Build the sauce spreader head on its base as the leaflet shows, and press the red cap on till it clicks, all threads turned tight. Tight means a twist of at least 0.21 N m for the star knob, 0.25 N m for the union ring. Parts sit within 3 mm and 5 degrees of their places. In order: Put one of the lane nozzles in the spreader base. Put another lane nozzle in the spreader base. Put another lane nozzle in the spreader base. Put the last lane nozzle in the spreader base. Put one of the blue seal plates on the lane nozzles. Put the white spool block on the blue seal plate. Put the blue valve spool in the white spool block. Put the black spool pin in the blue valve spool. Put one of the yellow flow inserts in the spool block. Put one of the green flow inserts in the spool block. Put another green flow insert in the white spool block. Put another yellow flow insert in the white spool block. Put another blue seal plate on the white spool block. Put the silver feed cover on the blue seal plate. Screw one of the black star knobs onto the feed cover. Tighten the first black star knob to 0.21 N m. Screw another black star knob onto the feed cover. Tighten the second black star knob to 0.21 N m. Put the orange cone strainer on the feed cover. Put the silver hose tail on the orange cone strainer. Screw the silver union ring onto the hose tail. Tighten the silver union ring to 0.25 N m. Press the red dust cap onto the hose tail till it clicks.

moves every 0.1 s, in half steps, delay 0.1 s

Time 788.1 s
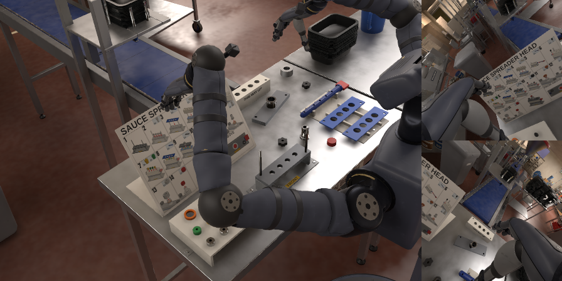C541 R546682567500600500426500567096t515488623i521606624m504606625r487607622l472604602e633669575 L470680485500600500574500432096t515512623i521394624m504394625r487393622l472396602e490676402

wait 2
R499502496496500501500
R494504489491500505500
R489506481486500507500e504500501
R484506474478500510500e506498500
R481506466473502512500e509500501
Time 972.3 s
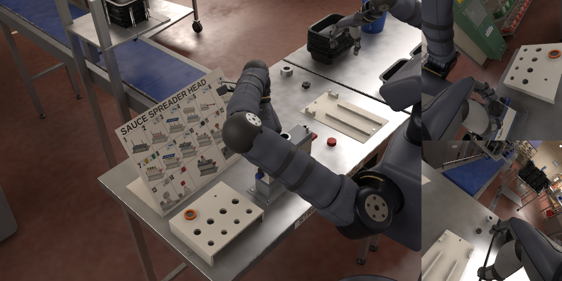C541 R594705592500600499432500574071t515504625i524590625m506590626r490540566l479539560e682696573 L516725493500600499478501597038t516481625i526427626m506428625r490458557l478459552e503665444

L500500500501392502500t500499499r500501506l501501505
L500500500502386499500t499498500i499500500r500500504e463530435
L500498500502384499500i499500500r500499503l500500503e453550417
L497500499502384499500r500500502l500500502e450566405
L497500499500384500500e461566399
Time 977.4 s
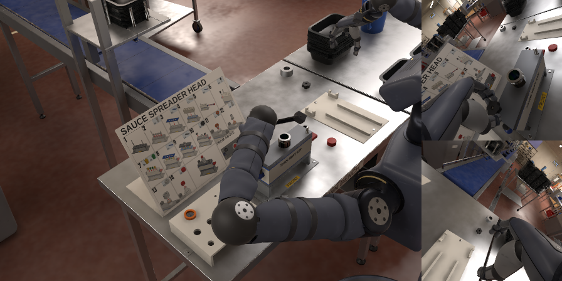C541 R594705592500600499432500574071t515504625i524590625m506590626r490540566l479539560e682696573 L516725493500600499506499400025t515473624i524434625m506433625r490459557l478459552e495680392

L500500500500600500500
L500500500500606500500
L500500500499608498500t500475492m500512496r499499499
L500500500499610498500
L501500502500612500500e489504598
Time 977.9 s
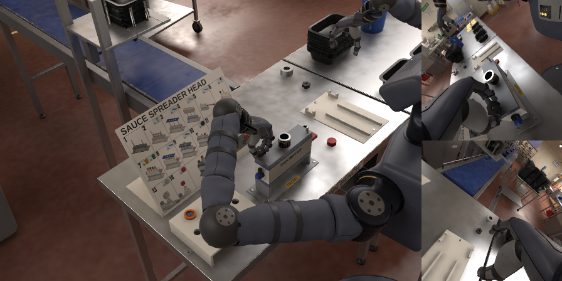C541 R594705592500600500432500574071t515504625i524590625m506590626r490540566l479539560e682696573 L515725493500600500423500436025t515473624i524434625m506433625r490458556l478458551e488694404

L501500502500612500500
L501500502498610501500e504490603
L503500501498610501500
L503500501499610503500e518476589
L503500501499604503500e532428569
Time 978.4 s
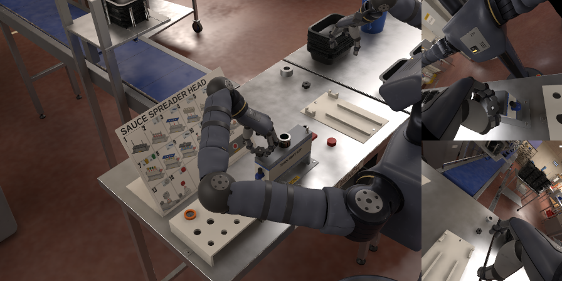C541 R594705592500600500432500574071t515504625i524590625m506590626r490540566l479539560e682695573 L515725493501600501403501523025t515473624i524434625m507433625r489457556l478458551e487694429

L503500501497596503500e550384550
L503500501499598503500e564372542
L503498501499604503500e567392537
L502498499499594503500e553426528
L502500499499576503500e533456516
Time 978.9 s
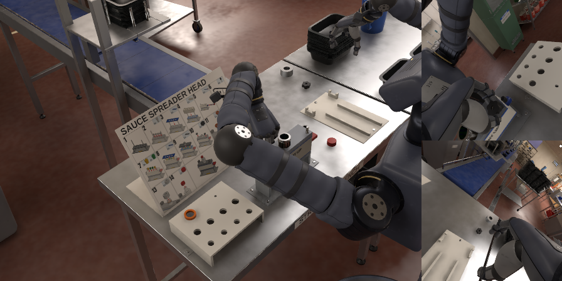C541 R594705592500600500432500574071t515504625i524590625m506590626r490540566l479539560e682696573 L515725493501600501470500596025t515473624i524434625m507433625r489457556l478458551e500670442

L502500499499548503500
hold
hold
Lt501477493i498510498m499511496
L502498499t500490497i499505499m500505498
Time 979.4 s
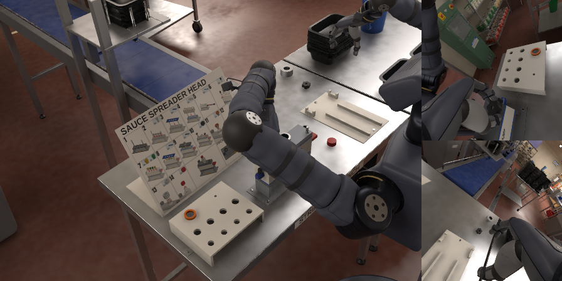C541 R594705592500600499432500574071t515504625i524590625m506590626r490540566l479539560e682695573 L515725493502600500507500600025t515473624i524433625m507433625r489457556l478458551e503665444

Lt500501500i500500499m500499500
L502498499499496504500t500502500i500499500m500499500
L501498497499474504500t500503500i500497500m500498500
L499498498501446502500t500503500i500496500m500496500e501496496
L497500499500414500500t499506500i500494500m500495500r500502502l500501501
L497500499500394500500t500504500i500496500r500502506l501502505e492500471
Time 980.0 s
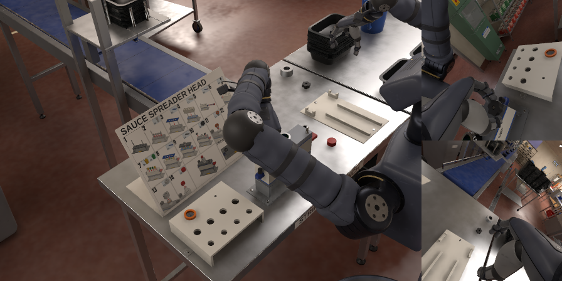C541 R595705592500600499432500574071t515504625i524590625m506590626r490540566l479539560e682695573 L516725493500600500480500598034t516478624i524429625m507429625r489457556l478458551e503664444

L497502499500384500500r500500505l500501503e477514453
L499500498500382500500r500500503l501501505e456540431
L499500496500382500500r500500502l501501504e448558415
L499500496500382500500r500500502e454564402
L499500498500382500500r500500502l500500502e466560395
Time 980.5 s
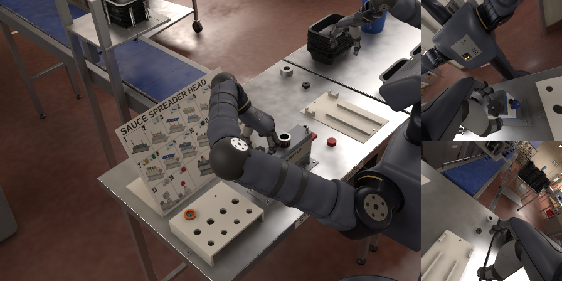C541 R594705592500600499432500574071t515504625i524590625m506590626r490540566l479539560e682696573 L515725493500600500408500539040t515481624i524426625m507426626r490459562l479460557e495671430

L499498498500382500500r500500502l500500501
L501498497503382501500r500500502
L501498497503384501500e519492395
L501500497503388501500r500501501
L502500499501394502500r500501501e536466429
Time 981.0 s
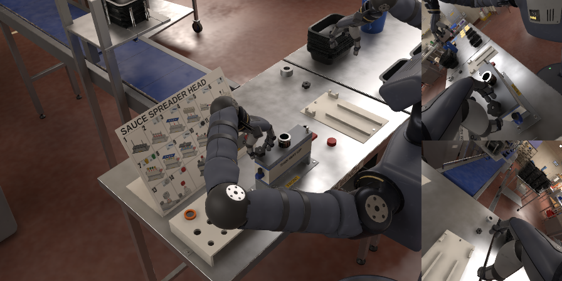C541 R594705592500600499432500574071t515504625i524590625m506590626r490540566l479539560e682696573 L515725493500600499430499429040t515481624i524426625m507426626r490459565l478461559e493678402

L503500501503402501500
L501498502503412501500e543446467
L502498499501416502500
L501498497501420502500e546434503
L502500499501422502500e526456514
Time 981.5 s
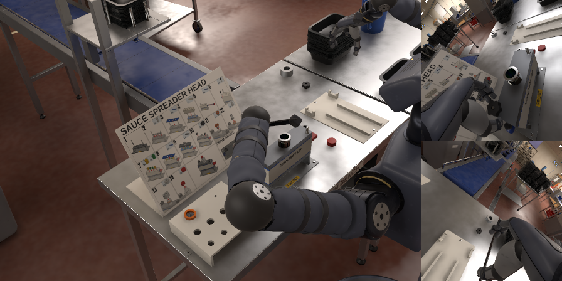C541 R594705592500600499432500574071t515504625i524590625m506590626r490540566l479539560e682696573 L515725493500600499508499400040t515481624i524426625m507426626r490460566l478461559e504666391

L500502500500422500500e507476530
L498502501500416500500e493486550
L499500503500408500500e486488571
L501500502500400500500e504468592
L501500502500390500500
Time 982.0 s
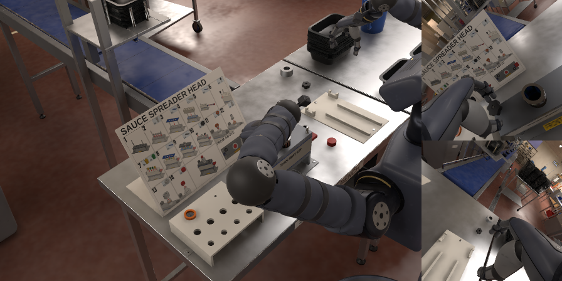C541 R594705592500600500432500574071t515504625i524590625m506590626r490540566l479539560e682695573 L515725493500600500570500428040t515481624i524426625m507426626r490460566l478461559e505659400

L503498501498384501500
L503500501498382501500e558448617
L501502502498382501500
L500500500497380499500e545482599
L499500498499380498500
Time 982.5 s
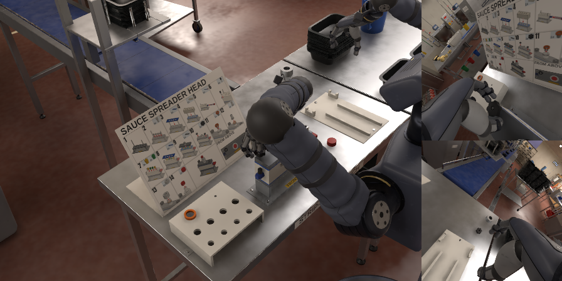C541 R595705592500600499432500574071t515504625i524590625m506590626r490540566l479539560e682696573 L515725493500600500593500536040t515481624i524426625m507426626r490460566l478461559e516646429

L500500500500382500500
L502502499499392498500e514510555
L500502500499414498500
L500500500500442500500e513500523
L500498500500472500500
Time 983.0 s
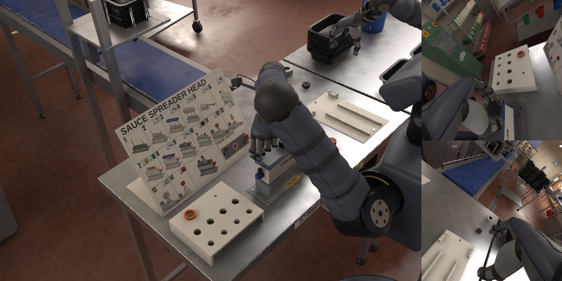C541 R594705592500600499432500574071t515504625i524590625m506590626r490540566l479539560e682696573 L515725493500600500526500597040t515481624i524426625m507426626r490460566l478461559e522647445

hold
hold
hold
Lt500495500i500504500m499506500
L499500498500500500500
Lt499495500i500504500m500506500
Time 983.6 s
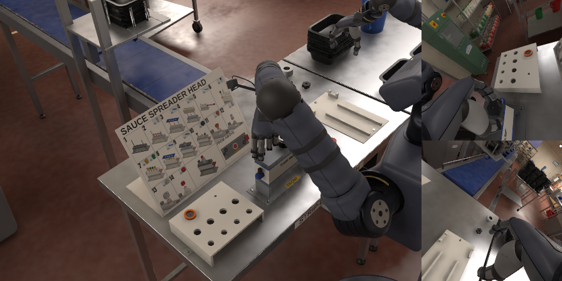C541 R594705592500600499432500574071t515504625i524590625m506590626r490540566l479539560e682696573 L515725493500600500519500598038t516480624i524427625m507427626r490460566l478461559e523646447

Lt499496500i500504500m500506500
Lt500496500i500504500m500506500
L500500500500504500500t500501499i500504500m500500499
L500500500500526500500t500498500i499500500m500502499
L500500500500552500500t501488497i499503499m500507497r500500499e505490485
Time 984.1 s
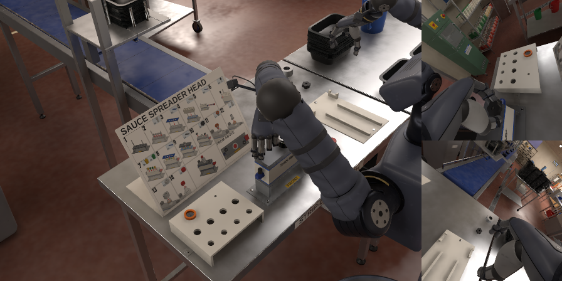C541 R594705592500600499432500574071t515504625i524590625m506590626r490540566l479539560e682696573 L515725493500600500522500598029t515477624i524433625m506433626r490460566l478461559e523646446

L500500500500582500500t501479495i499508498m500511497r500500497l501500497e493492469
L502500499500604500500t501477493i499511497m500512495e471502451
L500500500500612500500t501477493m499513495r500500497
L499500498500614500500t501476492i498512496m499514494r500500497l501499498
L500498500500614500500i498511497l501499498
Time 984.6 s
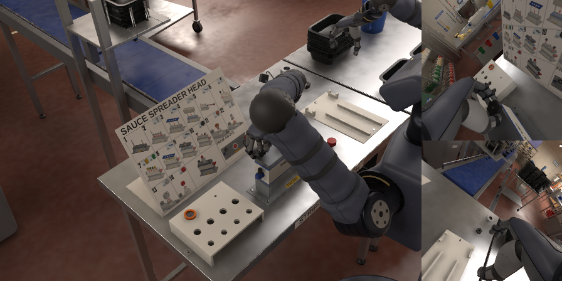C541 R594705592500600499432500574071t515504625i524590625m506590626r490540566l479539560e682695573 L515725493500600500583500556024t516473624i524434625m506434625r490460563l479461557e519646436

L500500500500614500500m500513495r500500497l500500498
L500500500502614499500r500499497l500500498e449546391
L500500500502614499500
L502500499500610500500t500476492r500499498l500499498e450576393
L500500500500606500500
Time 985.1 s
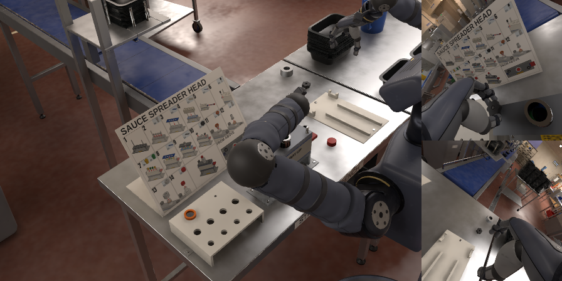C541 R594705592500600499432500574071t515504625i524590625m506590626r490540566l479539560e682696573 L515725493500600500584500446024t516473624i524433625m505434625r490459558l479460553e506656410

L500500500500600500500e469578422
L501500497500592500500r500499499l500499499
L502500499500590500500
L500500500500590500500e467582486
L500500500500592500500r500499499e460592508
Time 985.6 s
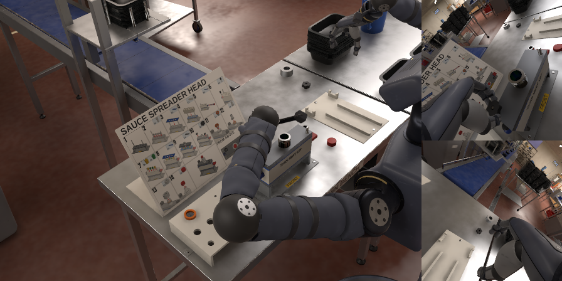C541 R594705592500600499432500574071t515504625i524590625m506590626r490540566l479539560e682696573 L515725493500600499511499401024t515473624i524434625m505434626r490458557l478458551e497676392

L500500500500598500500t500480494i499509497m501511496e460590531
L500500500499604498500t499483495i499508498m501510496r499499499
L500500500499610498500t499482495m500511496
L502500499500614500500t500480493i498510497m499512495
L502500499500616500500t500477493i498511497m499514495
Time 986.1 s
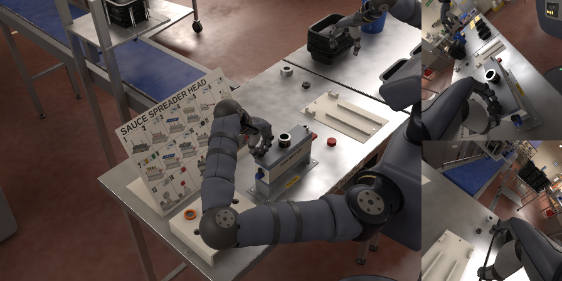C541 R594705592500600499432500574071t515504625i524590625m506590626r490540566l479539560e682695573 L515725493500600499433500425025t515473624i524433625m506434626r490457556l478458551e488694401

L500500500500616500500t501479493i498509497m500512495
L500500500500616500500t500483495i499507498m501510496e500496604
L500500500500616500500t500481494i499509497m500511496e509484599
L500500500500608500500t501478493i499510497m500513495
L500500500501598502500t501475492i498511497m500514495e519464570
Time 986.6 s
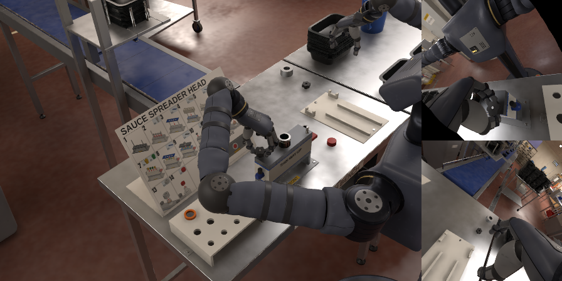C541 R594705592500600499432500574071t515504625i524590625m506590626r490540566l479539560e682696573 L515725493501600500406501533024t514474624i524434625m506434626r489457556l478458551e487695427

L502500499501592502500e535406549
L502500499499596504500e556366541
L500500500499602503500m499513495e566374540
L500500500500592500500e558410530
L500500500500572500500e538446518
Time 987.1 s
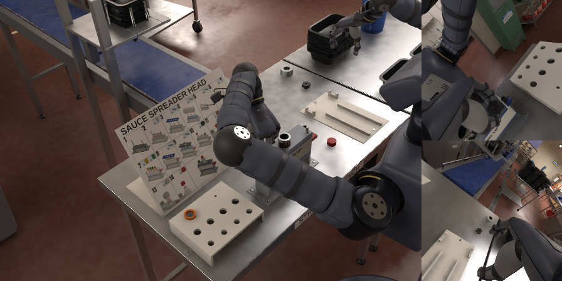C541 R595705592500600499432500574071t515504625i524590625m506590626r490540566l479539560e682695573 L515725493501600499467501594024t515473624i524434625m506435626r489457556l478458551e497673442

L500500500501542502500
hold
Lt500478493i499510497m500512495
Lt499483495i499508498m500509497
Lt499486496i499506498m500508497
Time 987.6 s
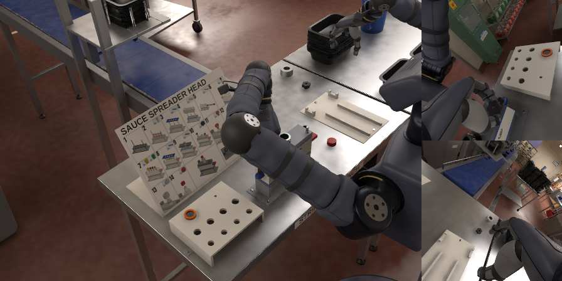C541 R594705592500600499432500574071t515504625i524590625m506590626r490540566l479539560e682695573 L515725493500600499492501600024t515473624i524434625m506434626r489457556l478458551e502666444

Lt500495499i499502499m500503499
Lt500501500i500499500m500499500
Lt500502500i500498500m500498500
L500498500500498500500t500503500i500497500m500497500
L500498500500476500500t500504500i500496500m500496500e502496495
L499500498500450500500t500505500i500494500m500493499r500502503l500500502
L499500498500420500500i500497500r500502506l501502505e492500477
L499502498500396500500i500498500m501497500r501502506l500501503e488498462
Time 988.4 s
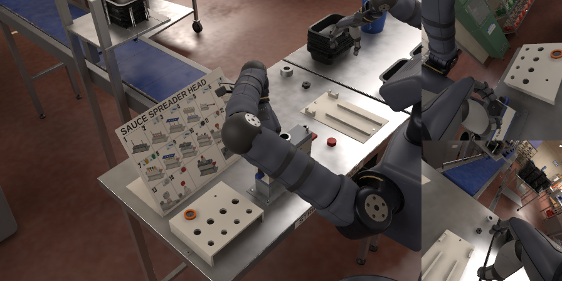C541 R595705592500600499432500574071t515504625i524590625m506590626r490540566l479539560e682696573 L515725493500600500474500597036t515479624i524428625m506428626r489458557l478458552e502666443

L497500499502386499500r500500502l501502505e472516442
L497500499502384499500r500500502e453548424
L499500498500384500500r500500502e449564408
L499500496500384500500l500500502e459564400
L499500498502384499500r500500502
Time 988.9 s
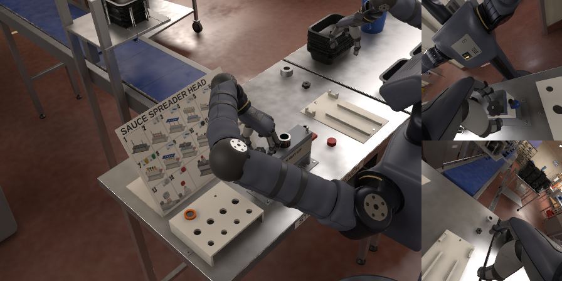C541 R594705592500600499432500574071t515504625i524590625m506590626r490540566l479539560e682696573 L515725493500600499404500528040t515481624i524426625m506425626r490460563l479461558e494674427

L501500497502384499500r500500502e503508390
L502498499502384499500r500500502
L502498499503384501500e526484403
L502500499503390501500
L502500499503398501500e539462439
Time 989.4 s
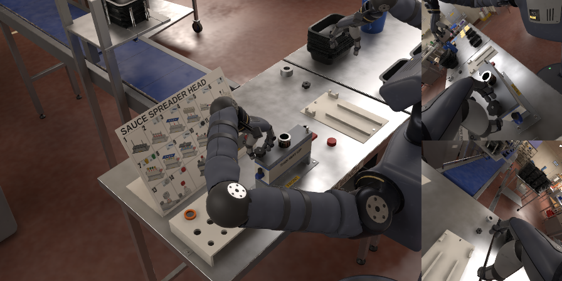C541 R594705592500600499432500574071t515504625i524590625m506590626r490540566l479539560e682696573 L515725493500600499423500437041t515481624i524426625m506425626r490460566l478461559e494676400

L502498499503408501500
L502498499501418502500e550436480
L502500499500424500500
L500500500500426500500e546436509
L500500500500426500500e527456520
